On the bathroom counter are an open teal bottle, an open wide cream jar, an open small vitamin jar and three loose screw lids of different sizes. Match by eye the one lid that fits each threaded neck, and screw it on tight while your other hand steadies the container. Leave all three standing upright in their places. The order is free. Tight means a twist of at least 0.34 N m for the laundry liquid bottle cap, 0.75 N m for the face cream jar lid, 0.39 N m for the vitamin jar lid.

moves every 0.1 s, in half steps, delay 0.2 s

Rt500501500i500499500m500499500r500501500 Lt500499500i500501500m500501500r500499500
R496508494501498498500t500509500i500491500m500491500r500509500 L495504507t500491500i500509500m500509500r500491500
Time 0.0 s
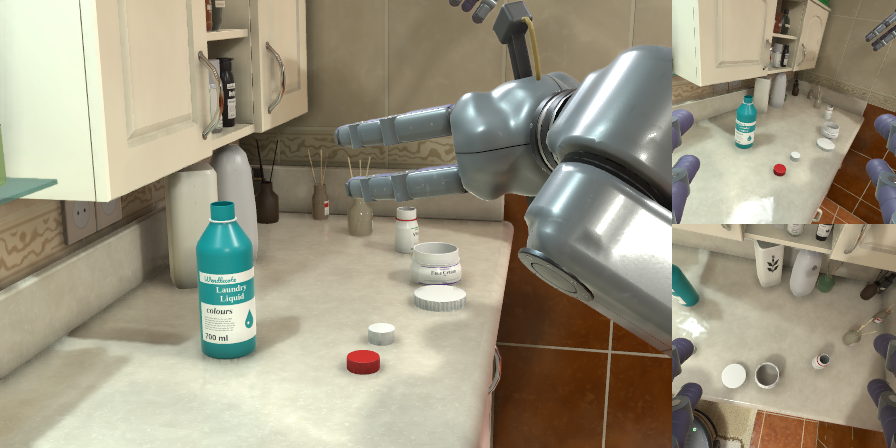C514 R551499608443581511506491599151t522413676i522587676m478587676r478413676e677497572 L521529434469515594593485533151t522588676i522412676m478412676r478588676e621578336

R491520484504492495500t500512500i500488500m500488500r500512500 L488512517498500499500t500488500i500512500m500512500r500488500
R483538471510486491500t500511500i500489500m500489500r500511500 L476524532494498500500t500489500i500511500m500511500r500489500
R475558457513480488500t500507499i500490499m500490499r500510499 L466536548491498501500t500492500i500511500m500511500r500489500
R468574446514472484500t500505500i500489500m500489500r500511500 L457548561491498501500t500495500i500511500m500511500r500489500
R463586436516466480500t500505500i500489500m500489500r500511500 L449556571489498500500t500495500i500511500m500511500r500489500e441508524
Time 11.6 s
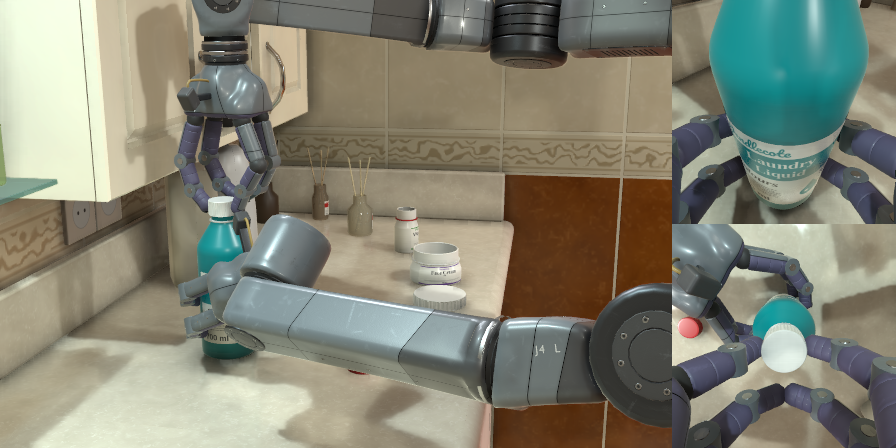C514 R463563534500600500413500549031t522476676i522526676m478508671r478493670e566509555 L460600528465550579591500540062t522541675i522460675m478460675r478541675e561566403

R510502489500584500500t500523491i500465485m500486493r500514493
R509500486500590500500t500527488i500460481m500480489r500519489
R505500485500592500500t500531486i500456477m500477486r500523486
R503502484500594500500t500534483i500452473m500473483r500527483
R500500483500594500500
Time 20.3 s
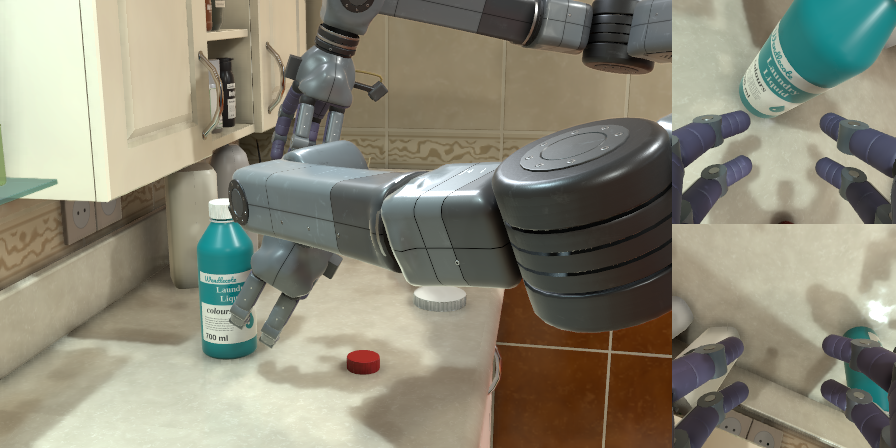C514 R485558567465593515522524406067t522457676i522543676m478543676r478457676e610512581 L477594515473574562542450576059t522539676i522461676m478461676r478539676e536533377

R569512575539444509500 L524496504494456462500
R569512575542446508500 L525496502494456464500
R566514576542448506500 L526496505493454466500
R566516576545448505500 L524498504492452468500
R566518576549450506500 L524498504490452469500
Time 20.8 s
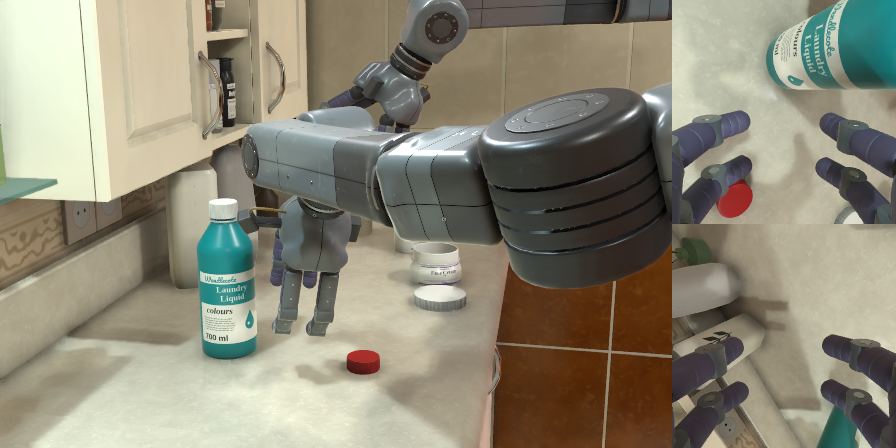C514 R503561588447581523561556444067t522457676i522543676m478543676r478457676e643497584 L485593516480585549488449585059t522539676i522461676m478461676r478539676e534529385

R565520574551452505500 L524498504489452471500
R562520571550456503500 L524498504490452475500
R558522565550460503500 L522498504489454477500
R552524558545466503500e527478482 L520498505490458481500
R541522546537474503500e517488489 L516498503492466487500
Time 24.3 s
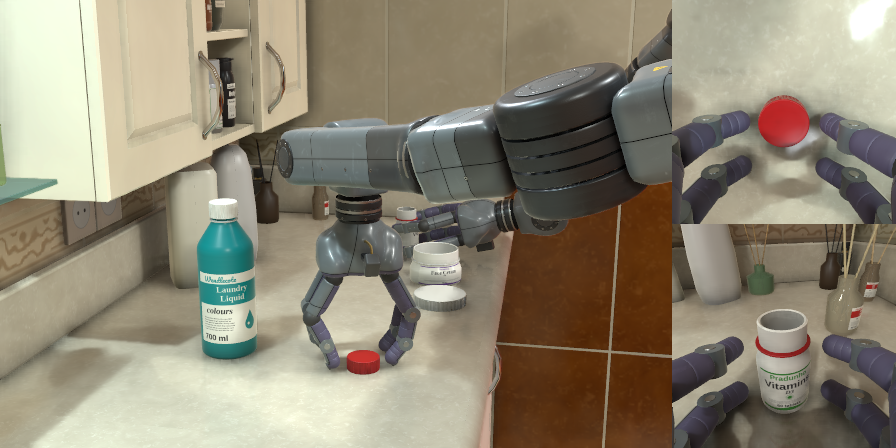C514 R534607650411526537539500592067t522457676i522543676m478543676r478457676e642506584 L505611518500600500401500487059t522539676i522461676m478461676r478539676e544528421

hold
Rt500509500i500492500m500492500r500508500 L501498496t500492500i500508500m500509500r500492500
Rt500512500i500488500m500488500r500512500 Lt500488500i500512500m500512500r500489500
R501498498t500513499i500488500m500488500r500512500 Lt500488500i500512500m500512500r500489500
Rt500513500i500488500m500488500r500512500 L499500497t500488500i500512500m500512500r500489500
Rt500512500i500489500m500488500r500512500 Lt500500499i500499500m500505500r500489501
Rt500501500i500499500m500499500r500501500 Lt500501499m500505500r500496500
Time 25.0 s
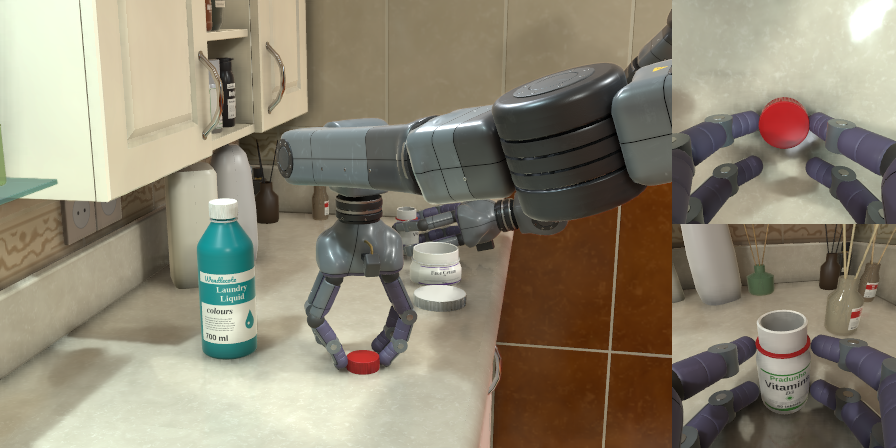C514 R534607650411526537539500592043t522470676i522531676m478532676r478468676e642505584 L505611517500600500401500487039t522529676i522470676m478473676r478529676e544528420

Rt500511495i500481493m500481493r500518493 Li500500499m500504500r500495500
Rt500524489i500464484m500463483r500535484 Lt500485496i500521494m500517494r500485494
Rt500534484i500453475m500452475r500547475 Lt500472490i500538485m500533484r500468484
Ri500455477m500454476 Lt500463483i500550474m500541474r500459475
Rt500532485i500456478m500455477r500546476 Lm500529481r500471481
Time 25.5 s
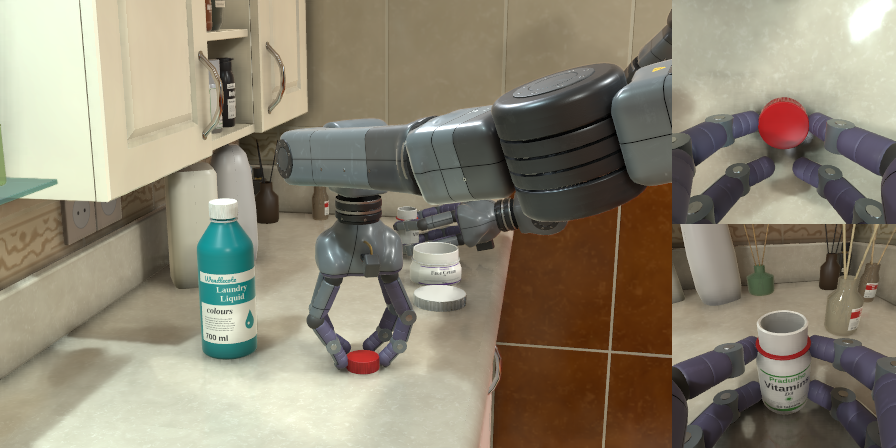C514 R534607650411526537539500592035t522473676i522527675m478528675r478472675e642505584 L505611517500600500401500487036t522527676i522471676m478488673r478513673e544528420

Li500550474m500529482r500471483
L500500500
Lt500466484
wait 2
R501492498 L500496500
R501482496500498500500 L500492500
R500462487498494499500 L501486498
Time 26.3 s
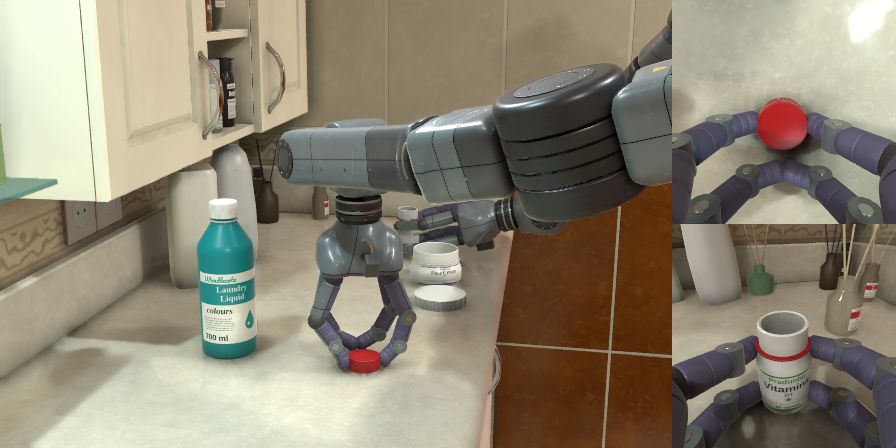C514 R534607650411527537539500592034t523474675i522527674m478528675r478472675e643505584 L505611517500600500401500487035t522525675i522471676m478494670r478507670e544528420

R501446473499488497500 L501480498500498500500
R499432453499476497500 L503470499500496500500
R499428436499468497500 L503464499500494500500
R499436423499464496500e541450485 L503460499500490500500
R498446415499464496500e532456486 L503458499500486500500
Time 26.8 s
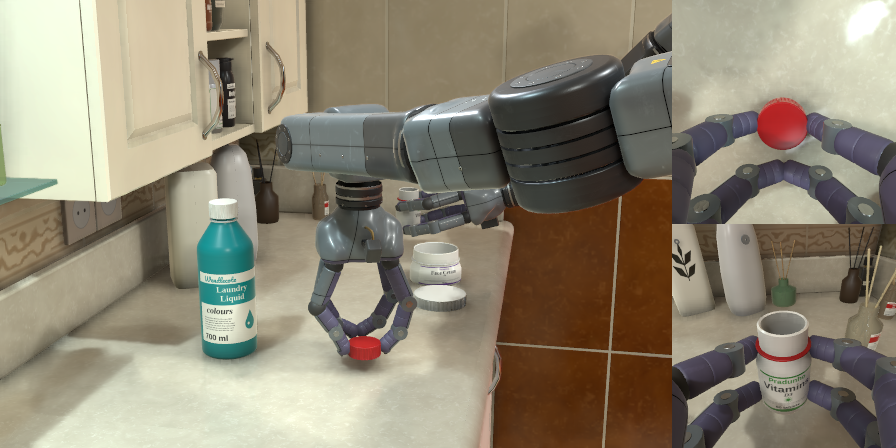C514 R533594642407528525526500596034t523474675i522527674m478528675r478472675e649497583 L505605517500600500401500485035t522525675i522471676m478494670r478507670e543526419

R497456406499468497500e526458486 L502456501500482500500
R498468397501472498500 L500456500500478500500
R498476391500476500500 L503460499500476500500
R497482389498478499500 L504460499500476500500
R497488389498482499500 L504460501500474500500
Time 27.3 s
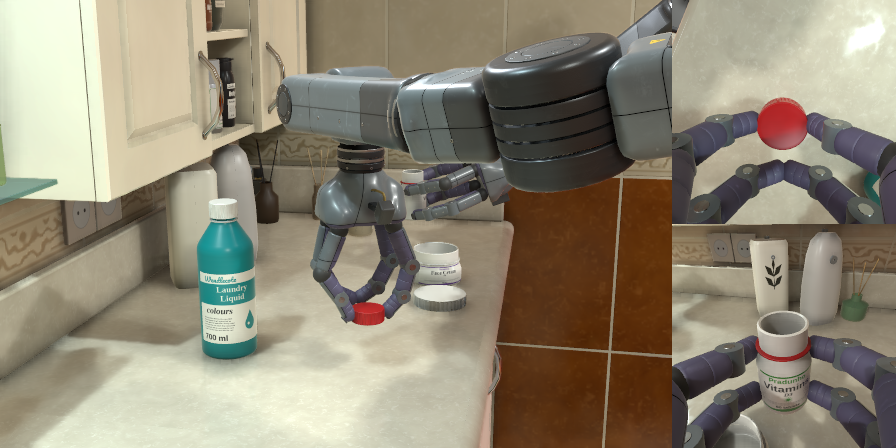C514 R533581613405531497496500600034t523474675i522527674m478528675r478472675e659484578 L505593517500600500406500467035t522525675i522471676m478494670r478507670e540521417

R497492389499484502500e513488492 L504462501498472499500
R497496389499484502500e517496493 L504466499498472499500
R497498389498486499500 L504466499500472500500
R497500387500488500500 L504468499500470500500
R499504387500488500500 L506468500500470500500
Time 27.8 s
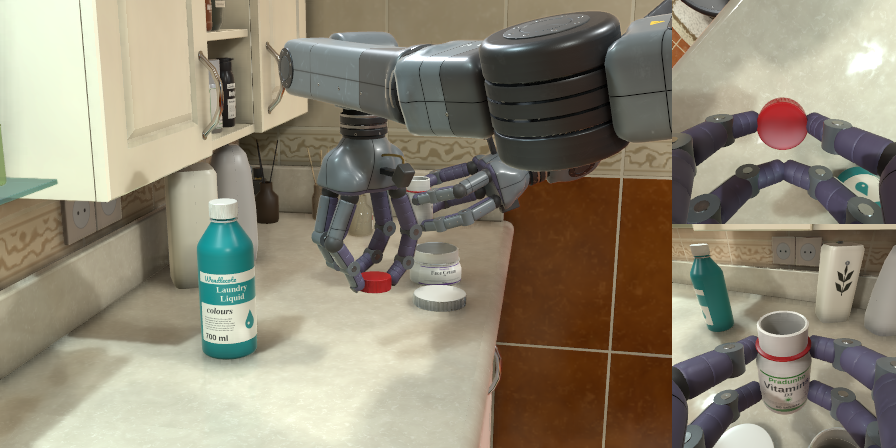C514 R532580585406531484483500599034t523474675i522527674m478528675r478472675e663481576 L506584518500600500416500445035t522525675i522471676m478494670r478507670e540517417

R499506389500488500500 L508468501500470500500
R496508391498488499500e499520504 L508470503500470500500
R498516391497488501500 L509472503500470500500
R497522393499488502500 L514474503500470500500
R499534396500488500500 L518480502500470500500
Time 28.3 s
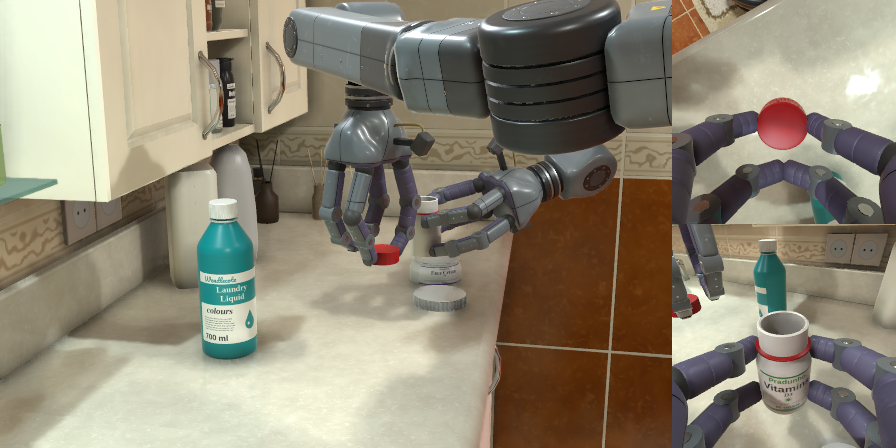C514 R532582554409531474473501596034t523474675i522527674m478528675r478472675e664482576 L508575518500600500436500423035t522525675i522471676m478494670r478507670e539514417

R497544399500490500500 L522488504500470500500
R498558408500492500500 L526496505500470500500
R499566419500492500500 L530502506501470498500
R500564441500494500500 L528512506501474498500
R499558460500496500500t499532485i501457479m501455478r501546476 L524524504500478500500
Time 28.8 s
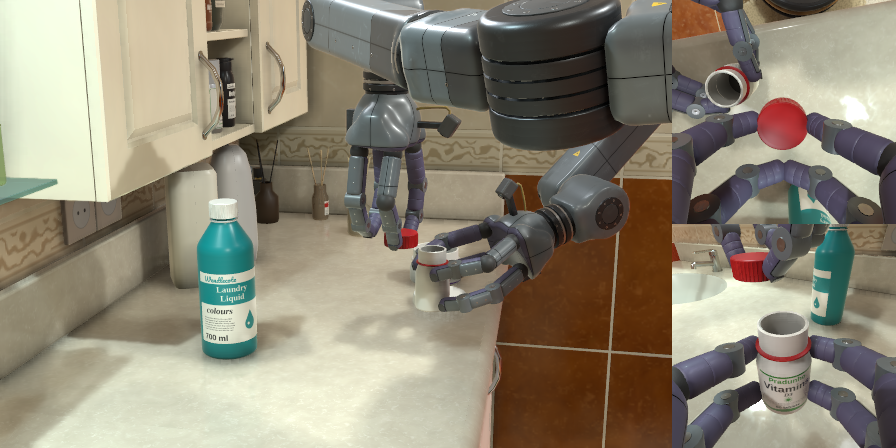C514 R531596524411530465464500593034t523474675i522527674m478528675r478472675e653498582 L515571520500600500463500407035t522525675i522471676m478494670r478507670e539513416

R502542477 L516534502500484500500
R501526490 L508538501500492500500
R501516496 L503538499500496500500
R501508498 L503536499
R500502500 L501528498
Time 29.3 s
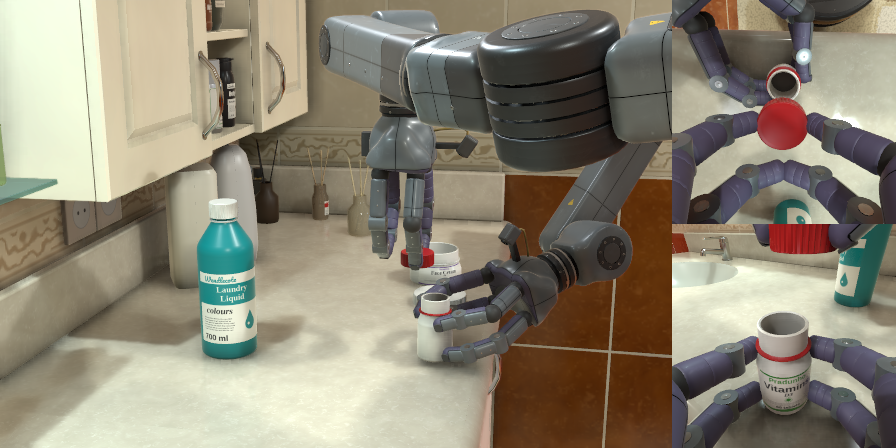C514 R531606518412530464462500592034t522474675i522527674m478528675r478472675e644505584 L519579520500600500476500403035t522525675i522471676m478494670r478507670e539517416

L500520500
L500512500
L500506500
R500500500 L501502498
hold
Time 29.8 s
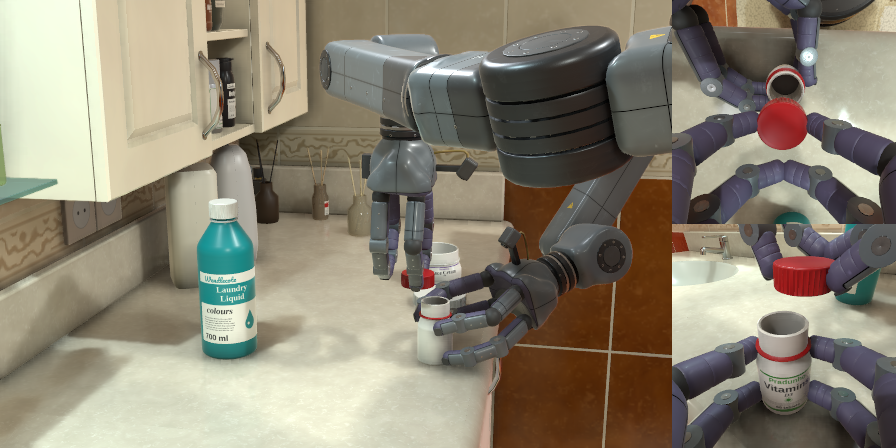C514 R531607518412530464462500592034t522474675i522527674m478528675r478472675e643506584 L519586520500600500476500403035t522525675i522471676m478494670r478507670e540520416

L500500500
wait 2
L505500498
L512502496
L517504493
L518504491
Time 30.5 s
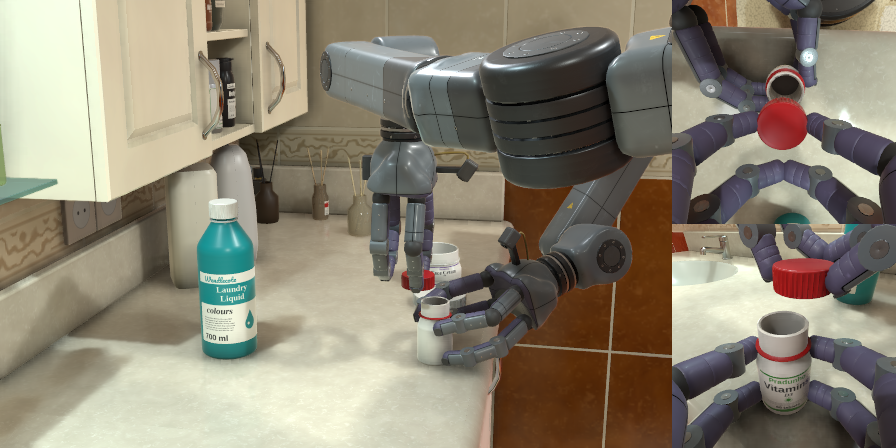C514 R531607518412530464462500592034t522474675i522527674m478528675r478472675e643506584 L519586520500600500476500403035t522525675i522471676m478494670r478507670e540520416

L517506493
Ri501457480m501455478r501546476 L515506495501500498500
Ri501457480m501455478r501546476 L510506495
Ri501457480m501455478r501546476 L505508498
Ri501457480m501455478r501546476 L503508499
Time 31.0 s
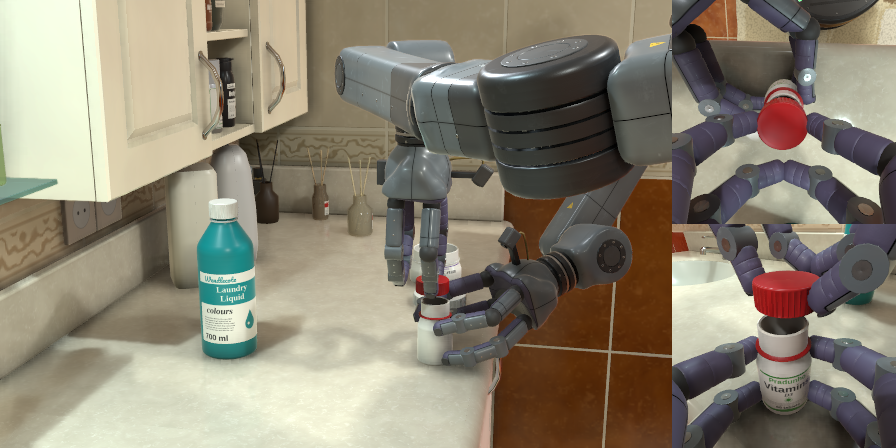C514 R531607518412530464462500592034t522474675i522527674m478528675r478472675e643506584 L524587519500600500476500403035t522525675i522471676m478494670r478507670e539522413

Ri501457480m501455478r501546476 L500508500
Ri501457480m501455478r501546476 L500510500
Ri501457480m501455478r501546476 L500510500
Ri501457480m501455478r501546476 L501508498
Ri501457480m501455478r501546476 L501506498
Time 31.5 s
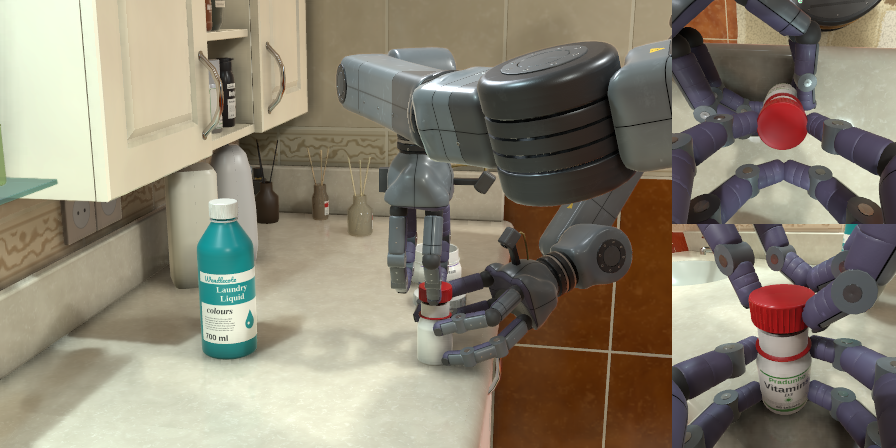C514 R531607518412531464462500592034t522474675i522527674m478528675r478472675e643506584 L525590518500600500476500403035t522525675i522471676m478494670r478507670e539523413

Ri501457480m501455478r501546476 L500504500
Ri501457480m501455478r501546476
Ri501457480m501455478r501546476
Ri501457480m501455478r501546476
Ri501457480m501455478r501546476
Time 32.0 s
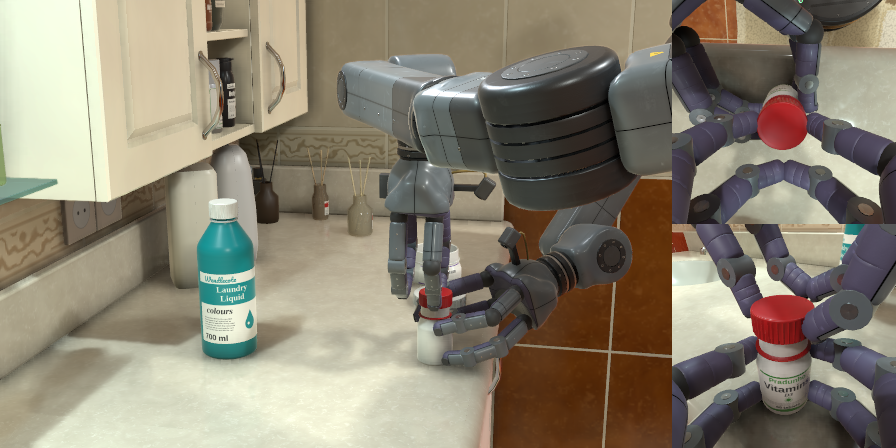C514 R531607518412531464462500592034t522474675i522527674m478528675r478472675e643506584 L525592519500600500476500403035t522525675i522471676m478494670r478507670e539524413

Ri501457480m501455478r501546476 L501502498
Ri501457480m501455478r501546476 L501506498
Ri501457480m501455478r501546476 L500508500
Ri501457480m501455478r501546476 L500508500500502500500
Ri501457480m501455478r501546476 L499506502499514502500
Ri501457480m501455478r501546476 L501502504499530502500
Ri501457480m501455478r501546475 L504500508500550500500
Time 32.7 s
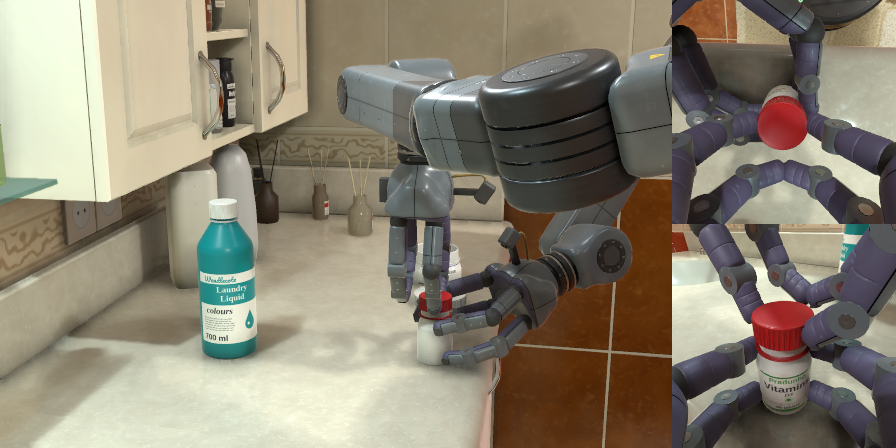C514 R531607518412531464462500592034t522474675i522527674m478528675r478472675e643506584 L525593518500600500475500403035t522525675i522472676m478494670r478507670e539524413

Ri501457480m501455478r501546475 L507500511498570499500
Ri501457480m501455478r501546475 L509500512500586500500
Ri501457480m501455478r501546476 L513500511500596500500
Ri501457480m501455478r501546476 L516500510500600500500
Ri501457480m501455478r501546475 L517500506500602500500
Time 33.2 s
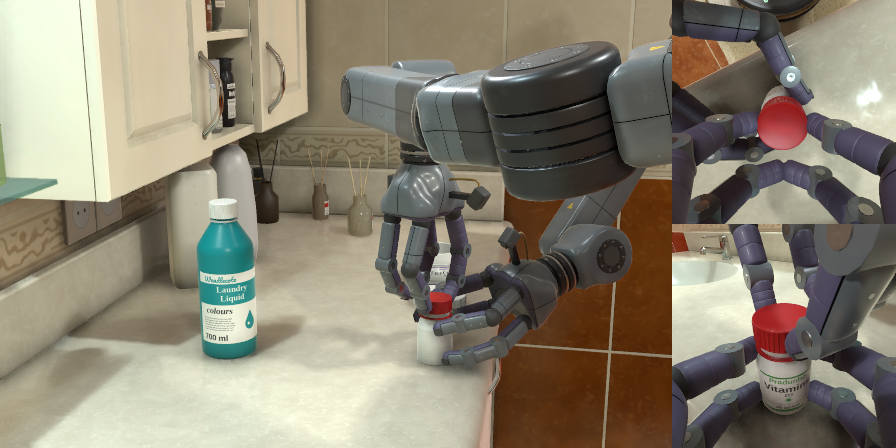C514 R531607518412530464462500592034t522474675i522527674m478528675r478472675e643506584 L526593521500600500428500430035t522525675i522472676m478494670r478507670e540523416

Ri501457480m501455478r501546475 L518500504500602500500
Ri501457480m501455478r501546475 L517500500500604500500e500500500
Ri501457480m501455478r501546475 L518500496500606500500e498500495
Ri502457480m501455478r501546475 L517500493500606500500e496498492
Rt499532484i502457480m501455478r501546475 L515500488500606500500
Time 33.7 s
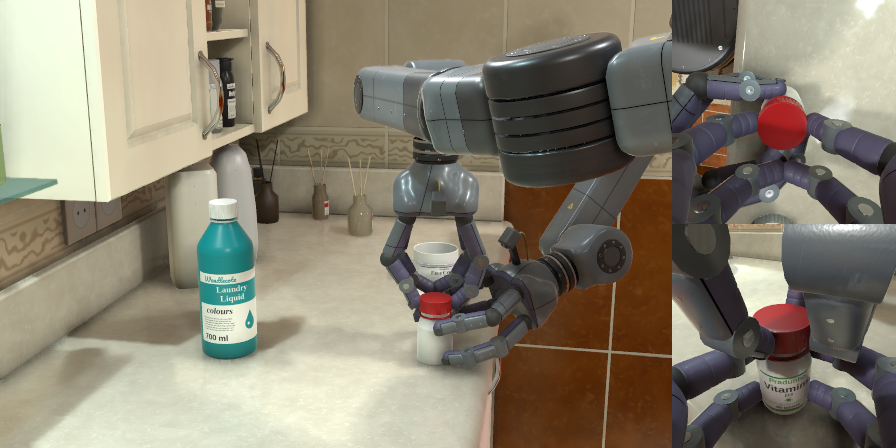C514 R531607518412530464462500592034t522474675i522527674m478528675r478472675e643506584 L530594523500600500402500520035t522525675i522472676m478494670r478507670e540521417

Ri502457480m501455478r501546475 L514500486500604500500
Ri502457480m502455478r501546475 L510500484500602500500
Ri502457480m501455478r501546476 L506500483500602500500
Rt500532485i502457480m501455478r501546476 L504500482500602500500
Ri502457480m501455478r501546475 L500500481498600499500
